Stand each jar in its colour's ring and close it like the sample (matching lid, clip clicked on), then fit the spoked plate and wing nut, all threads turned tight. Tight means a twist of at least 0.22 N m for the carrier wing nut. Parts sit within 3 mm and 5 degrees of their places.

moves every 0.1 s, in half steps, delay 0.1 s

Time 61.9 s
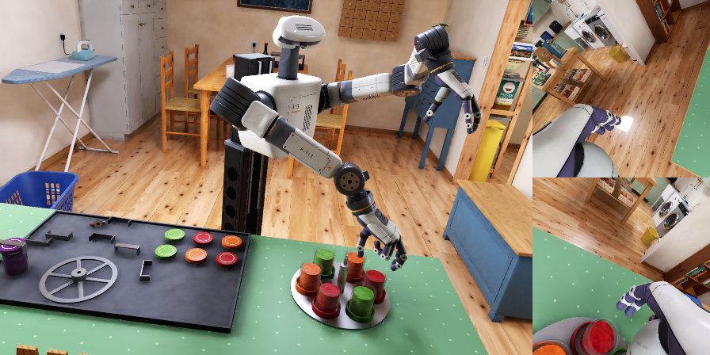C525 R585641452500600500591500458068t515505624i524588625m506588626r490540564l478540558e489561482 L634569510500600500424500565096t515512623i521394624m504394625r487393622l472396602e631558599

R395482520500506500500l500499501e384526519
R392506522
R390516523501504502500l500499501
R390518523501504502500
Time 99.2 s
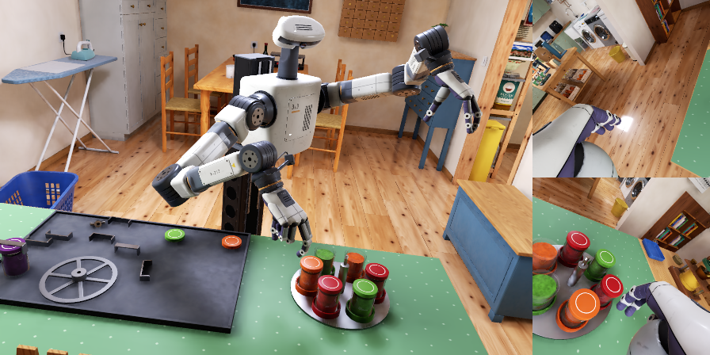C525 R525638454501600500575499434067t515506624i524588625m506588626r490540566l479539560e446635510 L634569510500600500424500565096t515512623i521394624m504394625r487393622l472396602e632558599

R396524562
R398524561
R398524561501502502500
R401524562
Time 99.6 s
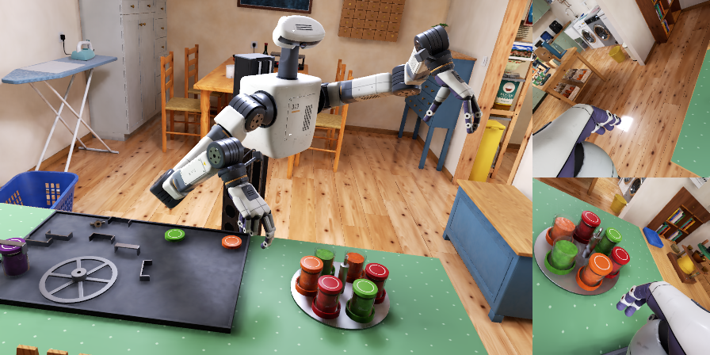C525 R506641465500600499574499433067t515506624i524588625m506588626r490540566l479539560e442644525 L634569510500600500424500565096t515512623i521394624m504394625r487393622l472396602e632558599

R401524562503504501500
R400524560
R400526560e474502614
R399526563500502500500e474492619
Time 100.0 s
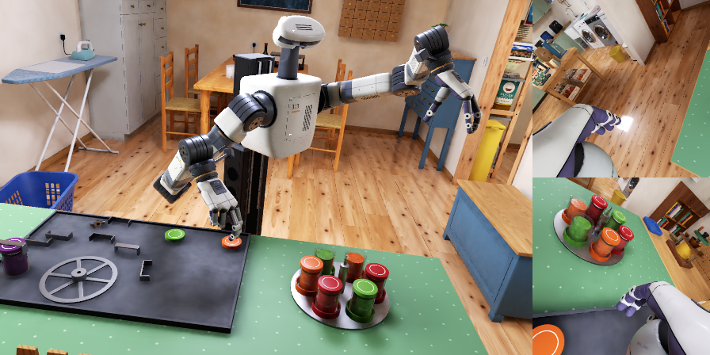C525 R485646477500600500572500431067t515506624i524588625m506588626r490540566l479539560e439651546 L634569510500600500424500565096t515512623i521394624m504394625r487393622l472396602e632558599

R401522562e489494608
R400522560500502500500e505500594
R405520558503502501500e510498581
R419518549503502501500e509496564
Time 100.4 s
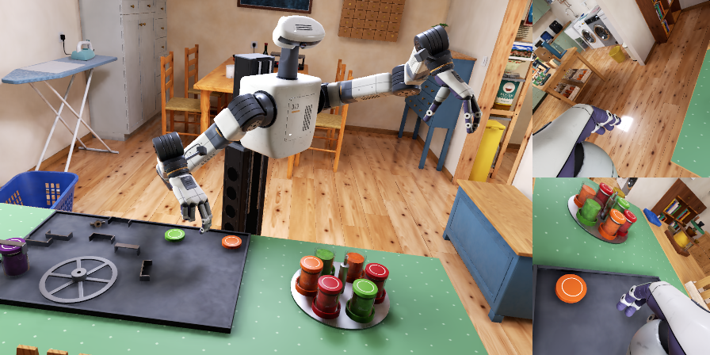C525 R462651491501600499572499430067t515506624i524588625m506588626r490540566l479539560e437650573 L634569510500600500424500565096t515512623i521394624m504394625r487393622l472396602e631558599

R438514538
R464510523500502500500
R486504508
hold
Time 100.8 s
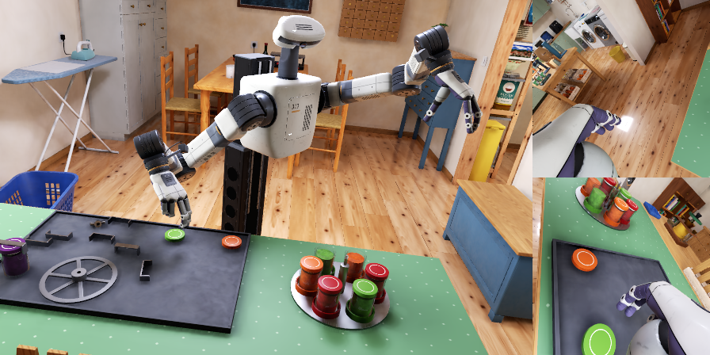C525 R451654498501600499571499429067t515506624i524588625m506588626r490540566l479539560e438650580 L634569510500600500424500565096t515512623i521394624m504394625r487393622l472396602e632558599

hold
R501518497501500502500
R499536498
R499550498
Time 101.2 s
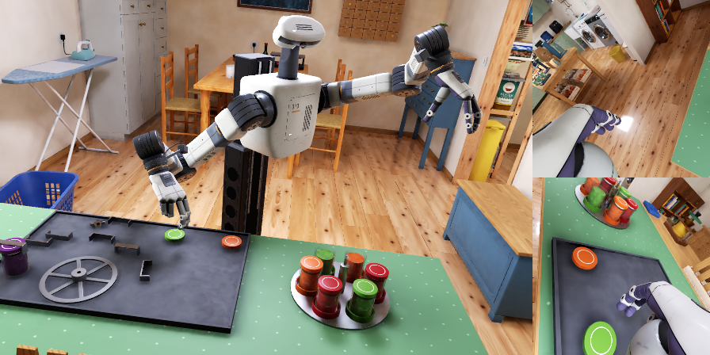C525 R451655498500600500571500429067t515506624i524588625m506588626r490540566l479539560e438650580 L634569510500600500424500565096t515512623i521394624m504394625r487393622l472396602e632558599

R499554498t500507500i500494500m500494500
R500548500t500513500i500488500m500488500
R500536500t500512500i500488500m500488500
R500520500t500503500i500499500m500499499
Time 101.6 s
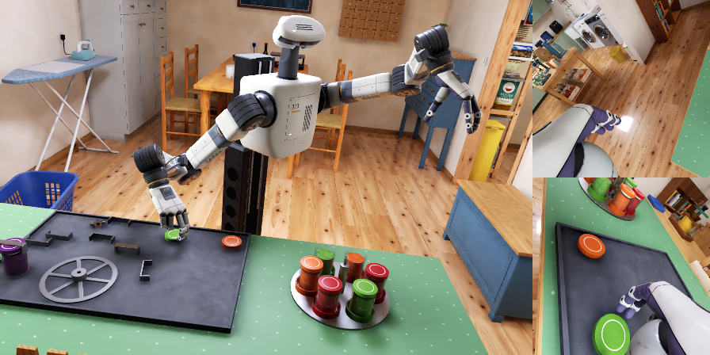C525 R451665497500600500571500429055t515512624i524582625m506582626r490540566l479539560e442653583 L634569510500600500424500565096t515512623i521394624m504394625r487393622l472396602e632558599

Rt500510499i499498500m500498499r500500498l500500498
R500504500503498501500t501519497i499493499m500494498r500500497
Rt501522496i499490499m500491498r500500497l501500497
R500502500500500500500t501522496i499488498m500489498r500500497
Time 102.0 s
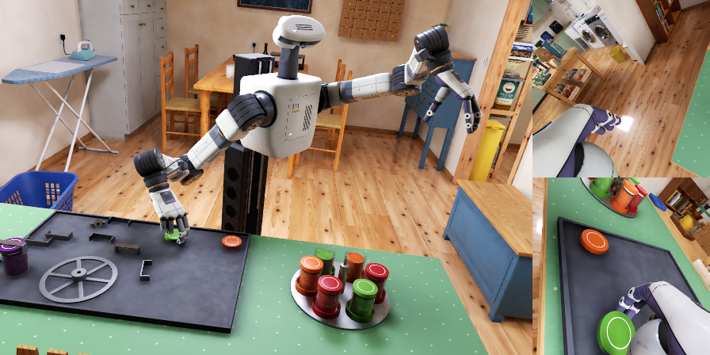C525 R451667498499600500571501429051t515514624i524581626m506581625r490540564l479539558e443653584 L634569510500600500424500565096t515512623i521394624m504394625r487393622l472396602e632558599

Rm500489498r500500497l501501497
Rt502522496r500500497
R512496497r500500497l500500498
R533484492r500501497l500500498
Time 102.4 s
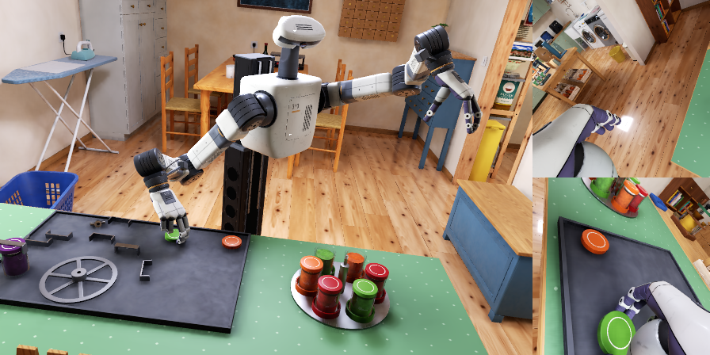C525 R451667497499600500571501429050t515515624i524580625m506580625r490540560l479540555e443653584 L634569510500600500424500565096t515512623i521394624m504394625r487393622l472396602e632558599

R561476484
R584474478500502500500r500501498l500501498
R598474474e508520450
R601476472500504500500e511522442
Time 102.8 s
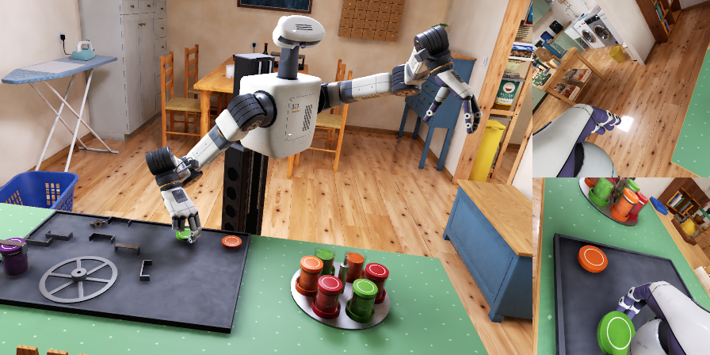C525 R462664495499600500570501429050t515515624i524580625m506580625r490541558l479540553e443655580 L634569510500600500424500565096t515512623i521394624m504394625r487393622l472396602e632558599

R605478471r499501499l500501499
R606478472
R602478474499502498500
R604478473r500501499
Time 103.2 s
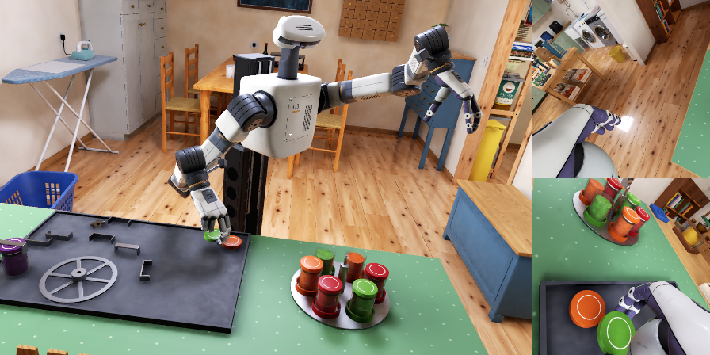C525 R486658489499600501569501428050t515515624i524580625m506580625r490542556l478542551e446659563 L634569510500600500424500565096t515512623i521394624m504394625r487393622l472396602e631558599

R603478471500504500500e524508406
R603478471
R604478473499502498500
R604478473499502498500
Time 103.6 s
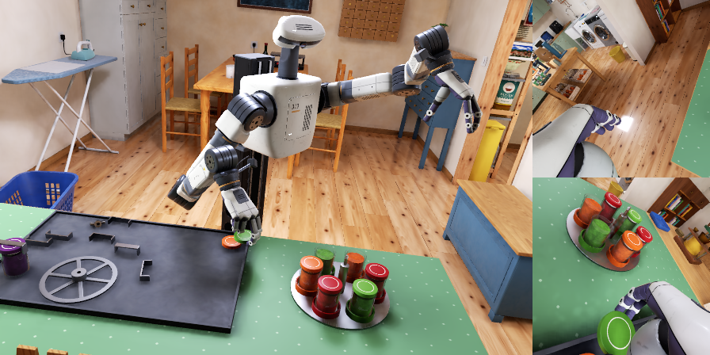C525 R507654483499600501568501426050t515515624i524580625m506580625r490543556l478542551e451659543 L634569510500600500424500565096t515512623i521394624m504394625r487393622l472396602e632558599

R606478472e531478392
R603478471500502500500e525464390
R604480473e539466397
R602480474501502497500
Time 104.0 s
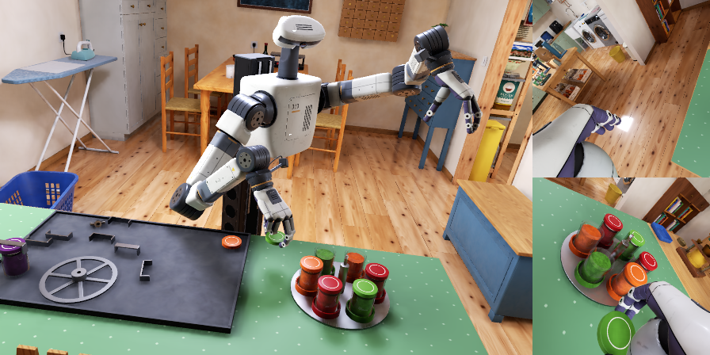C525 R526650478499600500567501425050t515515624i524580625m506580625r490543556l478542551e456655525 L634569510500600500424500565096t515512623i521394624m504394625r487393622l472396602e632558599

R602480474501504497500
R602482474
R589494478
R569506482499500498500
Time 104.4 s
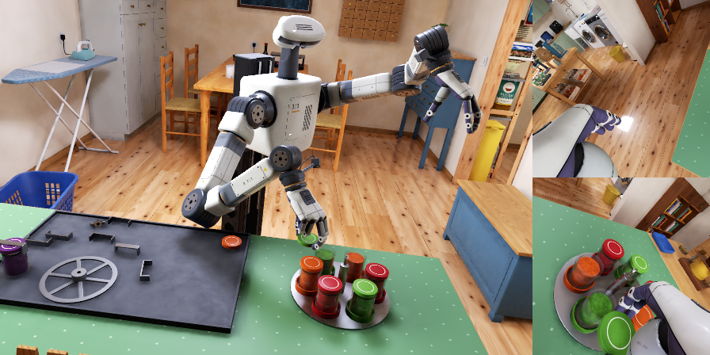C525 R547646473499600501565501424050t515515624i524580625m506580625r490543556l478542551e471650508 L634569510500600500424500565096t515512623i521394624m504394625r487393622l472396602e631558599

R542512490
R518508496
hold
Rt503523496i498489499r500501500
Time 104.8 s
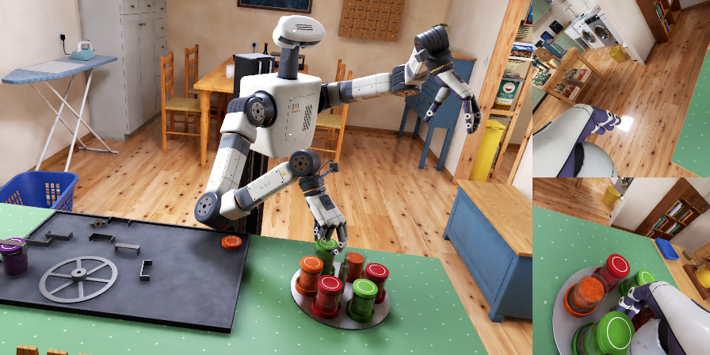C525 R558647471499600501565501424050t515515624i524580625m506580625r490543556l478542551e479650505 L634569510500600500424500565096t515512623i521394624m504394625r487393622l472396602e632558599

hold
R500502500
R498518501498502501500
R498532501
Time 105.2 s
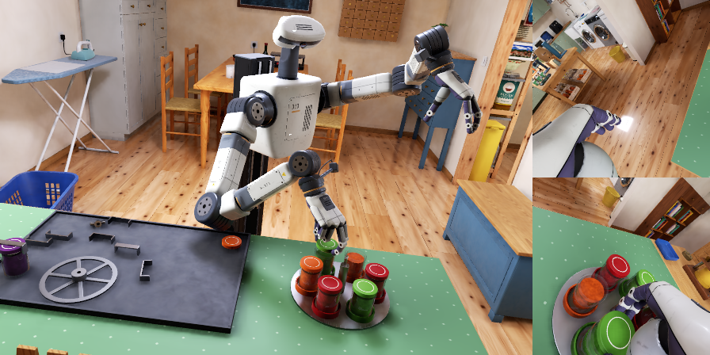C525 R558648471500600501565501424050t516515624i523580625m506580625r490543556l478542551e479650506 L634569510500600500424500565096t515512623i521394624m504394625r487393622l472396602e632558599

R499526503
hold
R500504500
hold
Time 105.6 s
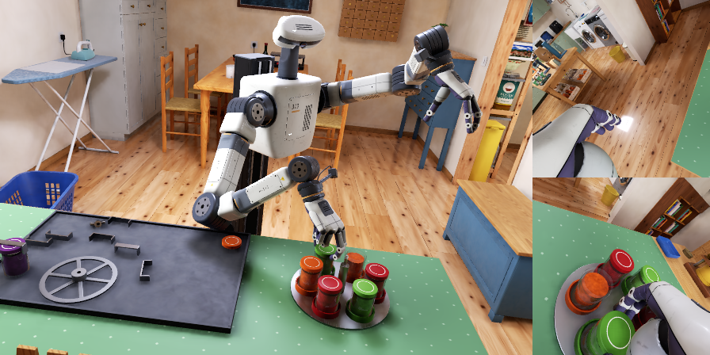C525 R557652471500600500564500423050t516515624i523580625m506580625r490543556l478542551e477652508 L634569510500600500424500565096t515512623i521394624m504394625r487393622l472396602e632558599

hold
R500502500t500511499i499494500m500495500
Rt500499500i500499500m500499500
Rt500498500i500502500m500502500
Rt500496500i500504500m500504500
R500500500t500493500i500507500m500507500r500499502l500499501
Ri500505500r500497504l500500503
Rt499497500i500502500m501502500r500499505l500499504
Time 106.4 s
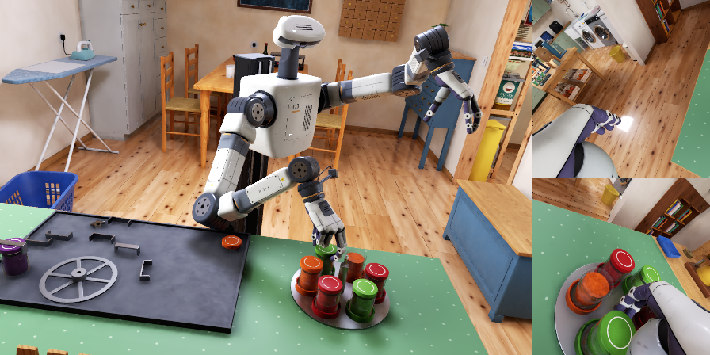C525 R557652471499600500564500423063t516508624i524587626m505586625r490542557l478541552e477652508 L634569510500600500424500565096t515512623i521394624m504394625r487393622l472396602e632558599

Rr500499503
R499496498t499499500i500501500m501501500r500500502l501497504
R499472498t500499500r500500502l501498503
R496444502500496500500m500501500r500500502l501499503
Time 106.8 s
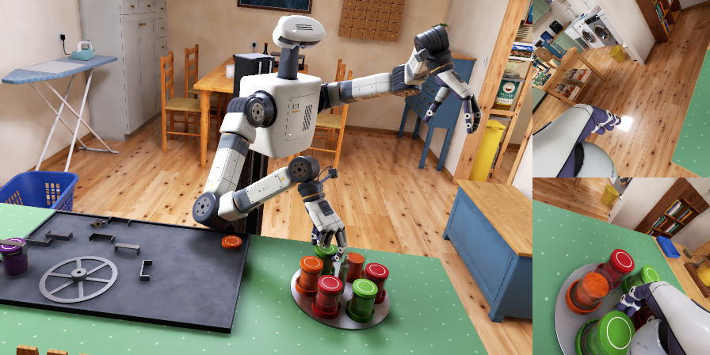C525 R557652471499600500564500423066t515506624i524588626m506587625r490541561l478540556e477652508 L634569510500600500424500565096t515512623i521394624m504394625r487393622l472396602e632558599

R480426509499486498500r500500502e493462464
R461426515500474500500r500500502e447440460
R446450517500466500500r500500502l500500501e417438476
R442478522502462499500e417464506
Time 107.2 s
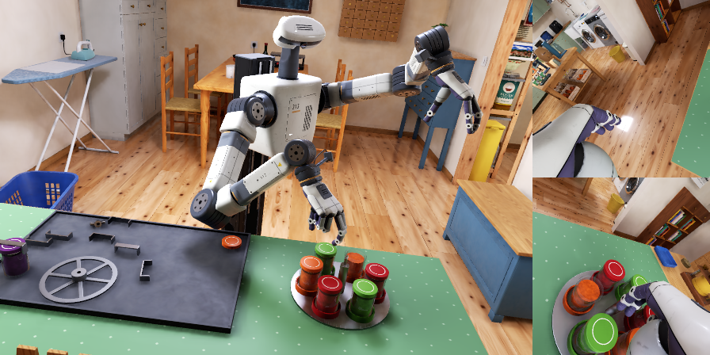C525 R552637473500600499573500432068t515505624i524588626m506588625r490541564l479539559e470641500 L635569510500600500424500565096t515512623i521394624m504394625r487393622l472396602e632558599

R440502522502460499500r500499501e429496532
R442512522500460500500r500499501e442512546
R440520522500460500500e450520551
R440520522500460500500e459522551
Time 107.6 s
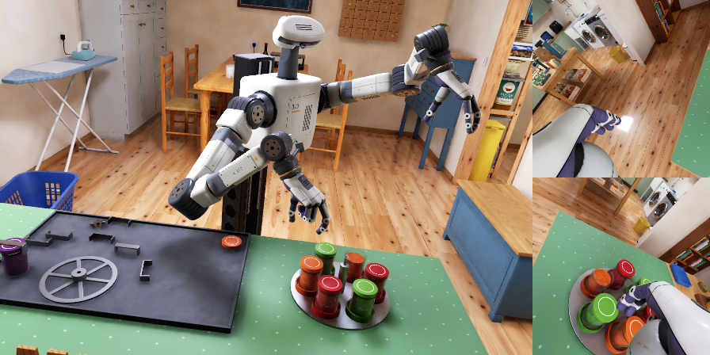C525 R541637477500600499588500452068t515505624i524588626m506588625r490540566l479539560e459641505 L634569510500600500424500565096t515512623i521394624m504394625r487393622l472396602e632558599

R440522522500460500500
R440522522501460502500
R440522522501460502500
R442522522501460502500e463502540
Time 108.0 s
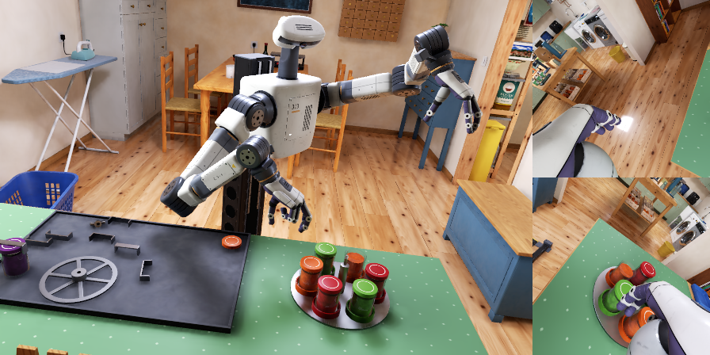C525 R527642482500600499598499482068t515505624i524588626m506588625r490540566l479539560e450646518 L634569510500600500424500565096t515512623i521394624m504394625r487393622l472396602e631558599

R442522522500460500500e455490537
R440522522500460500500e448478536
R440520522501460502500e451476533
R439520521501460502500e453470532
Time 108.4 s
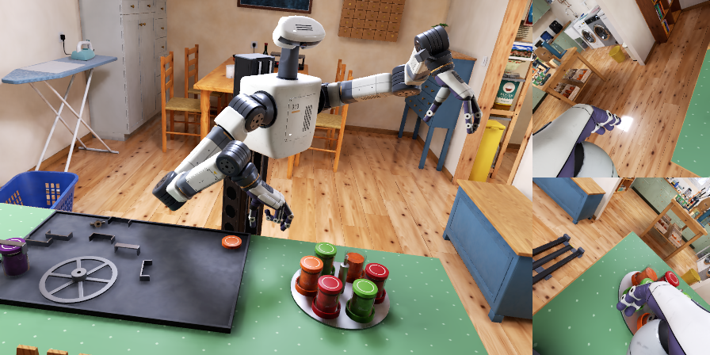C525 R516646486501600499600499507068t515505624i524588626m506588625r490540566l479539560e443645524 L634570510500600500424500565096t515512623i521394624m504394625r487393622l472396602e631558599

R442520522500460500500e452464530
R440522522500460500500e449452527
R442522522501460502500e450450525
R444520521501462502500e463462521
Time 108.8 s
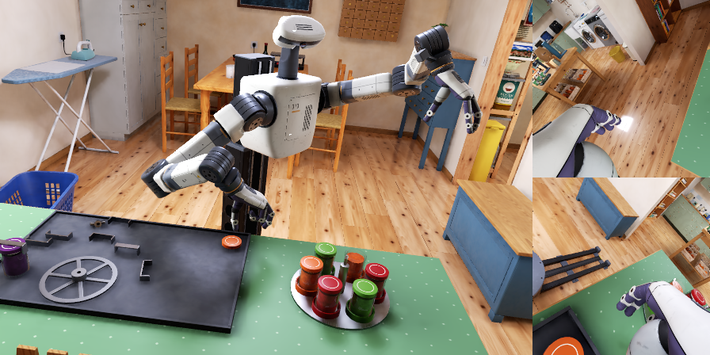C525 R504650490501600500594499535068t515505624i524588626m506588625r490540566l479539560e432637531 L634570510500600500424500565096t515512623i521394624m504394625r487393622l472396602e632558599

R453516517500468500500e478478519
R466512513500478500500e484482514
R481508506501488502500e489484505
R493504503501494502500
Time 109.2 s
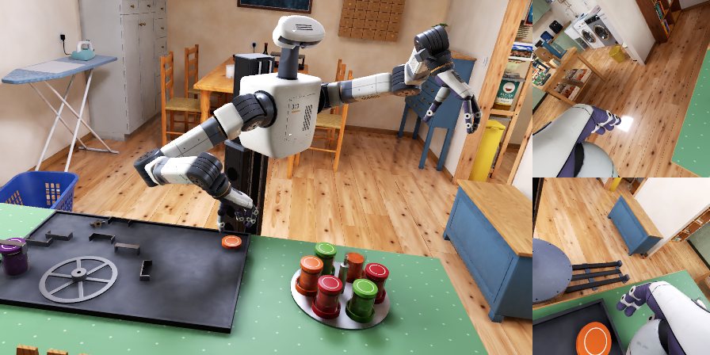C525 R494653494501600500583499555068t515505624i524588626m506588625r490540566l479539560e426631535 L634569510500600500424500565096t515512623i521394624m504394625r487393622l472396602e632558599

hold
hold
R500516500500502500500
R498534501
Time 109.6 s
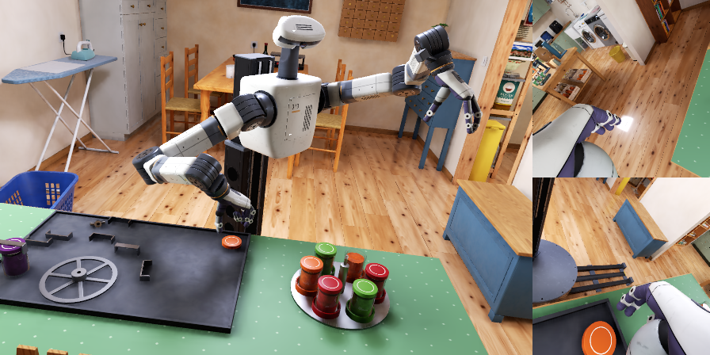C525 R493654494500600500582500558068t515505624i524588626m506588625r490540566l479539560e426630535 L634569510500600500424500565096t515512623i521394624m504394625r487393622l472396602e632558599

R498550501
R498554501t500506500i500495500m500494500
R498548501t500512500i500489500m500488500
R500536500t500511500i500489500m500488500
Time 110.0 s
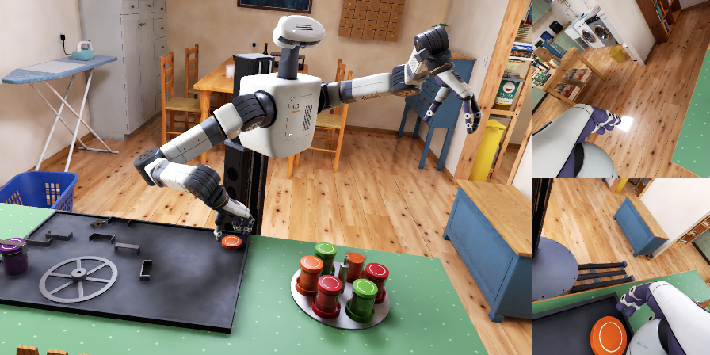C525 R493664494500600500582500557061t515509625i524585626m506584625r490540566l479539560e426633539 L634569510500600500424500565096t515512623i521394624m504394625r487393622l472396602e632558599

R500520500t500501500i500500499m500499500
Rt500508499i499500500m500498499r500501498l500501499
Rt501518498i499495500m500494498r500500497l501500497
Rt502521497i499491500m500491498r500500497l501500497
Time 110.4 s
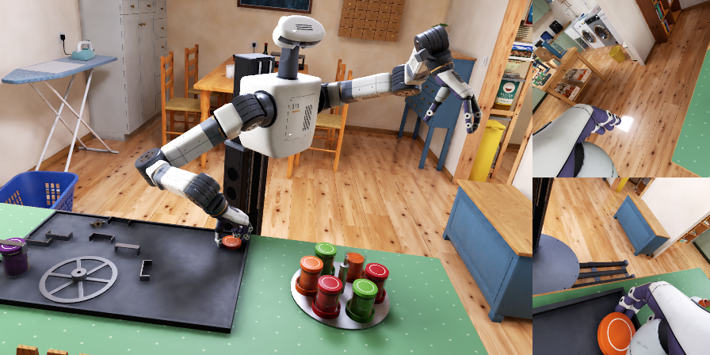C525 R493667494500600500582500557054t515512624i523581625m506581625r490540565l479539559e426634539 L634569510500600500424500565096t515512623i521394624m504394625r487393622l472396602e632558599

Rt502519497i500491499r500500497l501501497
Rt502522496i499488498m499487497r500500497l501500497
Rr500500497l500500498
R502486499r500500497l500500498
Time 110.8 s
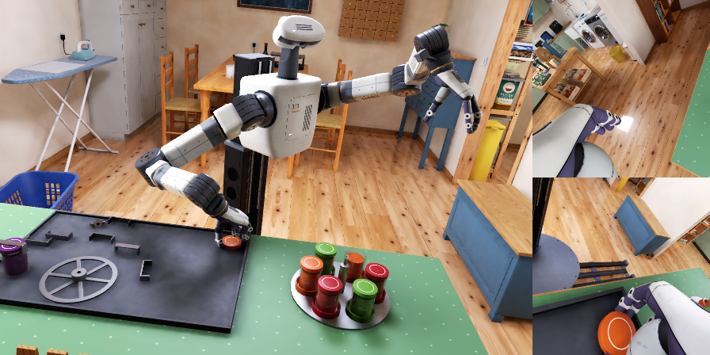C525 R493667494500600500582500557051t515514624i524580625m506580625r490540561l479540555e426634539 L634569510500600500424500565096t515512623i521394624m504394625r487393622l472396602e632558599

R502458499
R511430495500504500500i499490499r500501498l500501498
R527412492500510500500
R553414485500518500500e507472442
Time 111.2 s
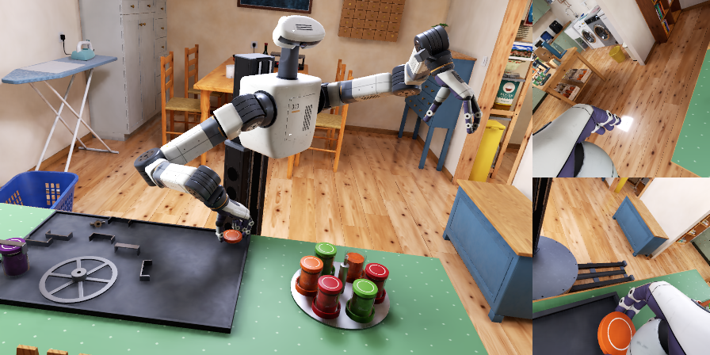C525 R493660494500600500583500556051t515514624i523579625m506580625r491540558l479540553e426632537 L634569510500600500424500565096t515512623i521394624m504394625r487393622l472396602e632558599

R579432476500528500500t501522496m501488498r499501499l500501499e511466432
R596458470500534500500
R604478467502538499500
R610486466500538500500t500522496r500501499
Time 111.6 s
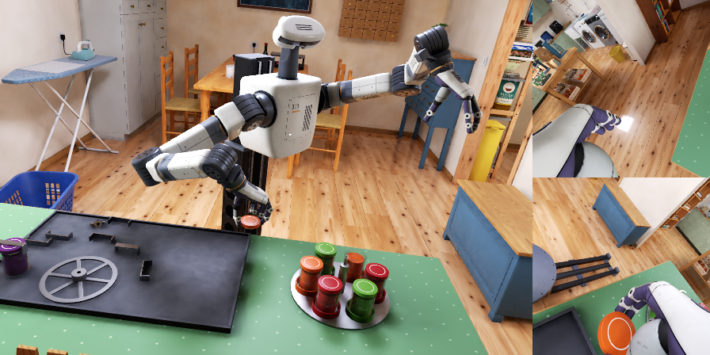C525 R508646490500600500591500541051t516514624i523580625m506580625r490541557l478541552e429626524 L634569510500600500424500565096t515512623i521394624m504394625r487393622l472396602e631558599

R612490466499540498500
R612492466499540498500e529420422
R610492466499540498500e534394419
R608492467499538498500e547360418
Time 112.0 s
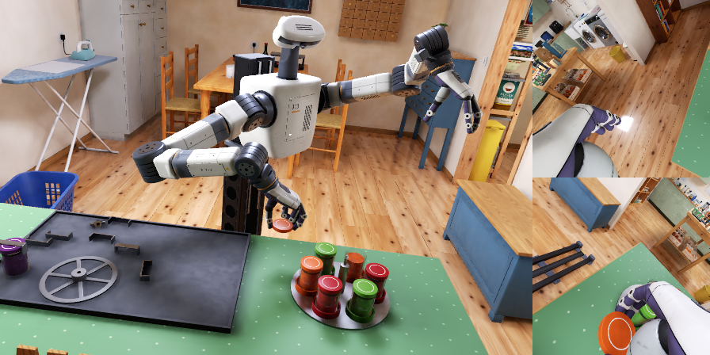C525 R533643482499600501599501511051t515514624i523580625m507580625r490542556l478541551e437607503 L634569510500600500424500565096t515512623i521394624m504394625r487393622l472396602e631558599

R605492464499538498500e566326422
R604492462497538499500e595316433
R607492465497538499500e621340446
R609496469499538498500e631380459
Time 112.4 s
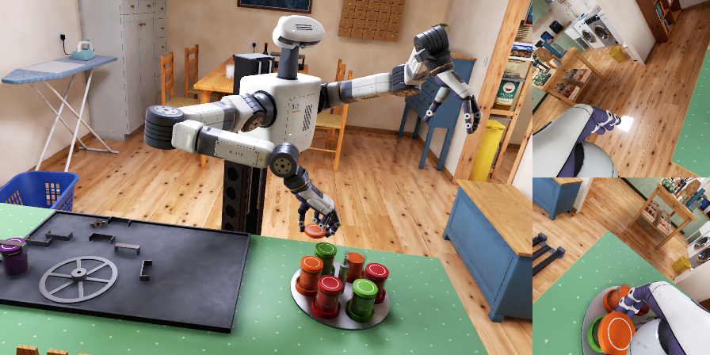C525 R555641475499600500599501484051t515514624i523580625m507580625r490542556l478541551e455572489 L634569510500600500424500565096t515512623i521394624m504394625r487393622l472396602e631558599

R608504467499538498500
R593520472499532498500
R565534480499522498500
R536536488499514498500
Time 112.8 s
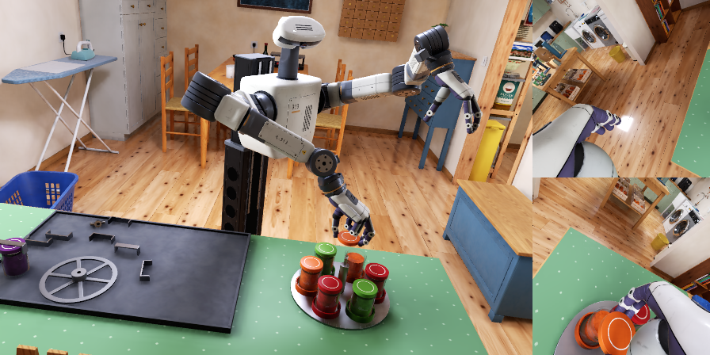C525 R573642471499600501593501463051t515514624i523580625m507580625r490542556l478541551e476559485 L634569510500600500424500565096t515512623i521394624m504394625r487393622l472396602e631558599

R512522492
hold
R499500498
hold
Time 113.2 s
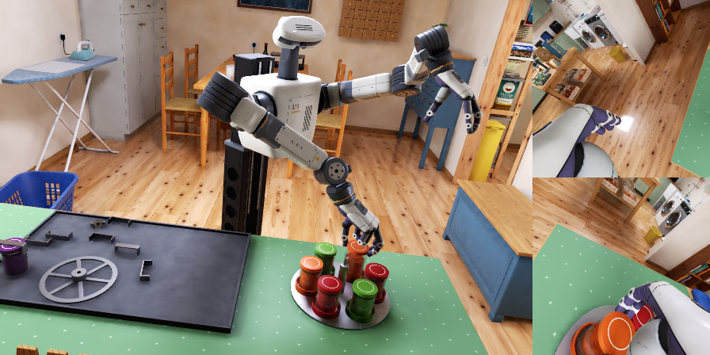C525 R578647469500600500590500457051t515514624i523580625m507580625r490542556l478541551e483560484 L634569510500600500424500565096t515512623i521394624m504394625r487393622l472396602e631558599

hold
R501512502
R500524504498498501500
R500528504
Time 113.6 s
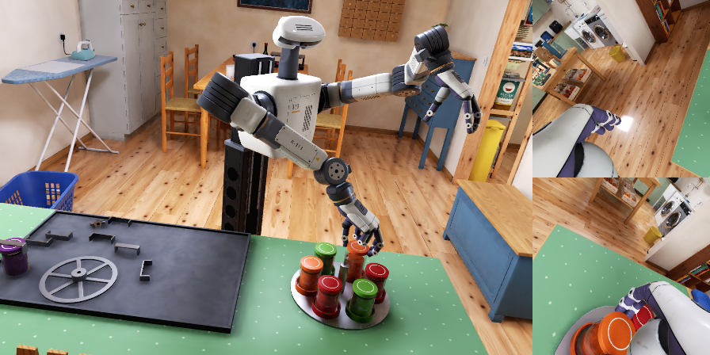C525 R578648469500600500590500457051t515514624i523580625m507580625r490542556l478541551e484560483 L634569510500600500424500565096t515512623i521394624m504394625r487393622l472396602e631558599

R500522500
R500514500
R500504500
hold
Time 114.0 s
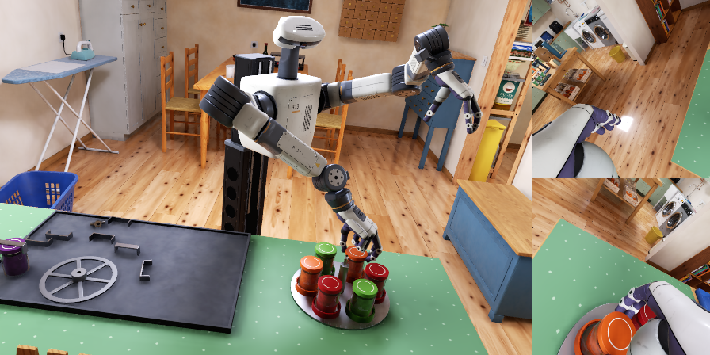C525 R578652470500600499591500458051t515514624i523579625m507580625r490542556l478541551e485562483 L634569510500600500424500565096t515512623i521394624m504394625r487393622l472396602e631558599

hold
Rt502518497i500492499m500490498
R500502500t501507500i500497500m500496500
Rt500499500i500501500m500501500
Rt500497500i499503500m500503500
Rt500496500i499505500m500505500
R499500498t500494500i500507500m500507500r500498503l500499503
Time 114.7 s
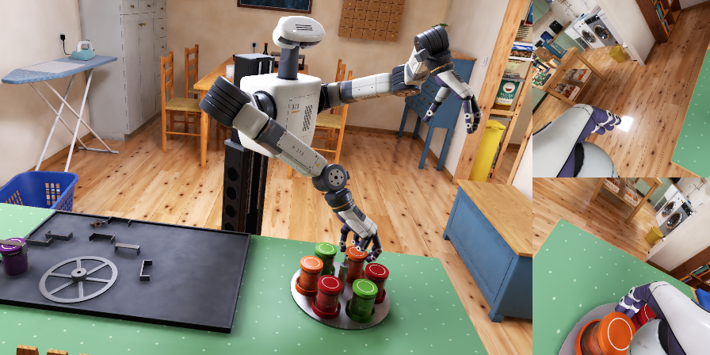C525 R578652470500600499591500458056t515511624i523582625m507582626r490542556l478541551e485562483 L634569510500600500424500565096t515512623i521394624m504394625r487393622l472396602e631558599

Rt500496500i500504500m500504500r500498506
Rr500500505l501497504
R500490500r500500503l501499505
R500470500r500500502
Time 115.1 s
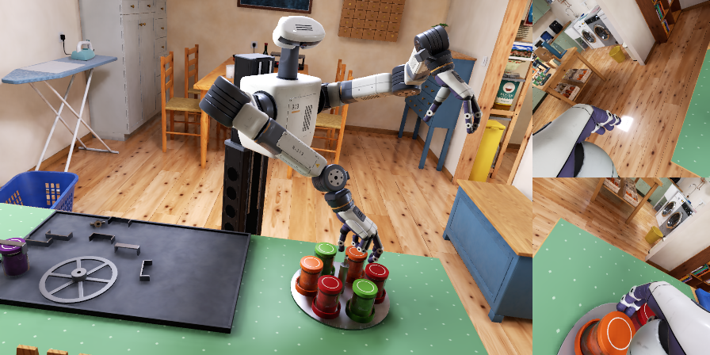C525 R578652469500600499591500458065t515507624i523587626m507587626r490541562l479539555e485562483 L634569510500600500424500565096t515512623i521394624m504394625r487393622l472396602e631558599

R500466500r500500502
R499480503r500500502l500500502
Rr500500502
Rr500500502
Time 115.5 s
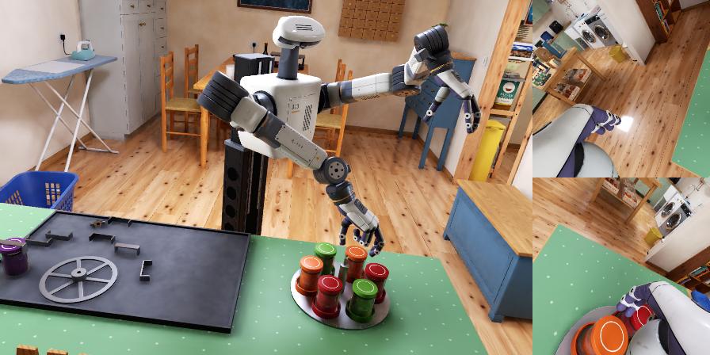C525 R578647470500600499591500458066t515506624i523587626m507587626r490541565l479539560e483559484 L634569510500600500424500565096t515512623i521394624m504394625r487393622l472396602e631558599

hold
hold
R500500500t500498500i499503500m499495498
Rt500493501i497509501m498478490
Rt500486500i494515500m499464472
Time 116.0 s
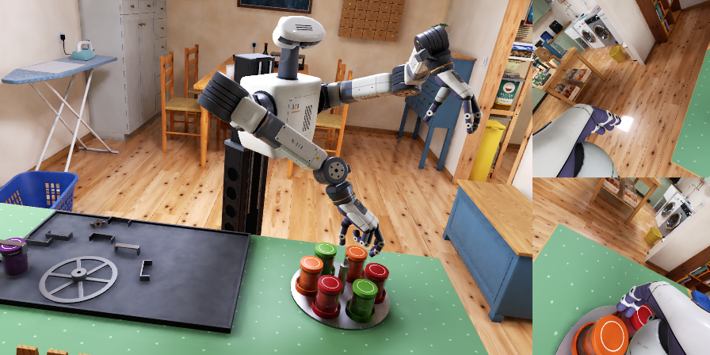C525 R578647470500600499591500458066t515506624i523588626m506586625r490541566l479539560e483559484 L634569510500600500424500565096t515512623i521394624m504394625r487393622l472396602e631558599

Rt500485499i493514498m500466461
Rt500490498m503481463
hold
hold
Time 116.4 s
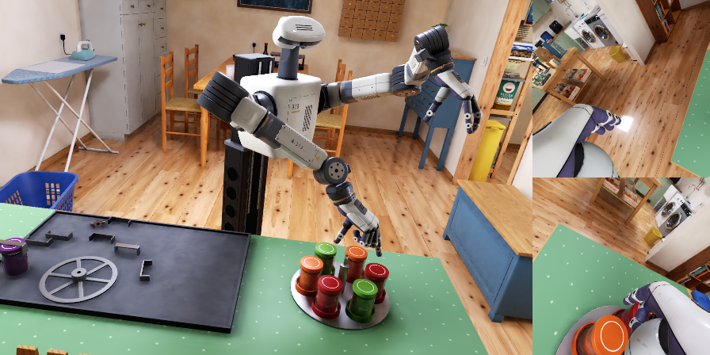C525 R578647470500600500591500458070t515490624i516605624m506545584r490541566l479539560e483559484 L634569510500600500424500565096t515512623i521394624m504394625r487393622l472396602e631558599

Rm500500497
hold
R497496499t500505501i500491501
R480484504498500501500t500511501
R456472509495498502500t500507501i500492501
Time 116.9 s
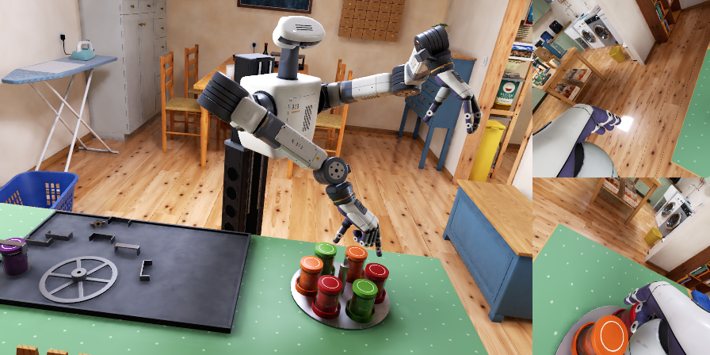C525 R577647470500600499591500458065t515492624i515599625m506544574r490541566l479539560e481559484 L634569510500600500424500565096t515512623i521394624m504394625r487393622l472396602e631558599

R425476514491496504500t500505500i500496500
R401490518487494506500i500495501
R391502520485494507500t500509501i500489501m500500498r500500498l500500498e371570529
R395508520485496507500t500502500i500501500m500500499r500499500l501500500
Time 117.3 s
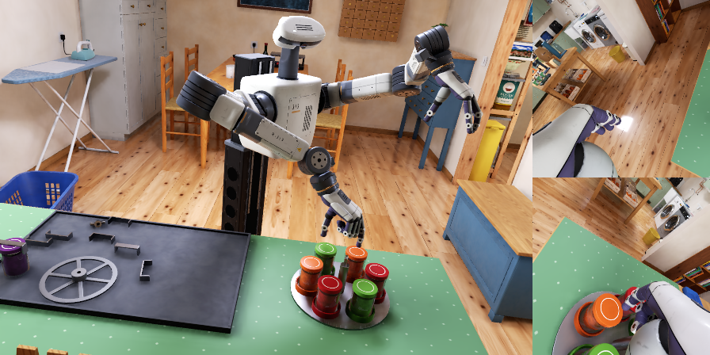C525 R564643472497600493592500460055t515499624i515593625m506544574r490541566l479539560e466562487 L634569510500600500424500565096t515512623i521394624m504394625r487393622l472396602e631558599

R411510518489496505500m500500501
R435508516491496504500i500505499m500500501r500500501l500500501
R449508514494496505500e449676547
R450506511494496505500e467640554
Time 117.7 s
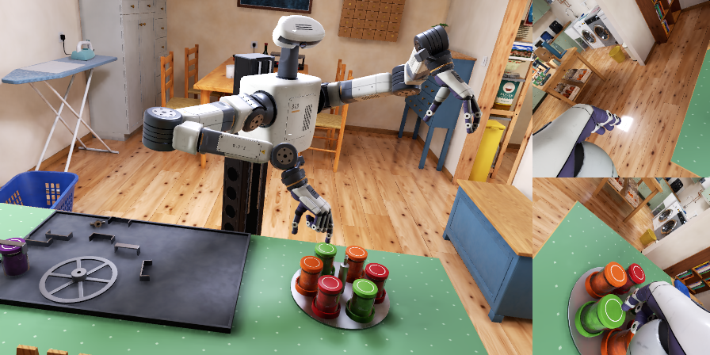C525 R545644475495599484593498463052t515501625i515593625m506544574r490540566l479539560e441601498 L634569510500600500424500565096t515512623i521394624m504394625r487393622l472396602e631558599

R435508511492496506500e464616571
R413508517489496505500e462628602
R391512520485496507500e459622630
R383512522484494507500
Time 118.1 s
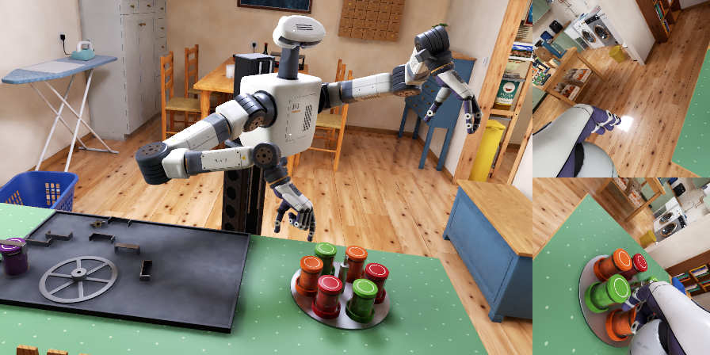C525 R533645477493597478594499466053t515501624i515593625m506544574r490540566l479539560e435620511 L635570510500600500424500565096t515512623i521394624m504394625r487393622l472396602e632558599

R383512522484494509500
R383512524485494507500
R387512522485494507500
R387512522484496507500e491520651
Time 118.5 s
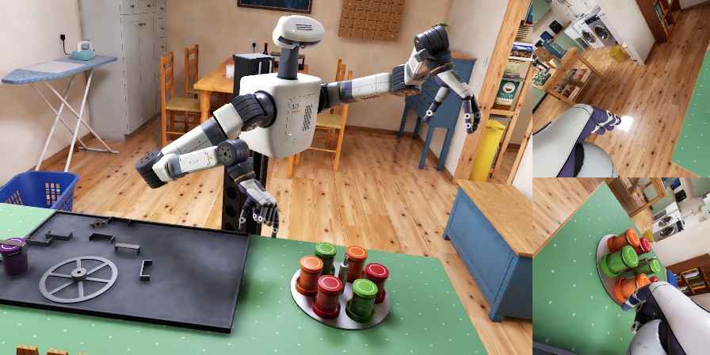C525 R508648481490594467595499470053t515501624i515593625m506544574r490540566l479539560e426635542 L634569510500600500424500565096t515512623i521394624m504394625r487393622l472396602e632558599

R384510521484496507500e514530645
R385512523485494505500e534536636
R385512523485494505500e546536618
R387514522485494507500e550530596
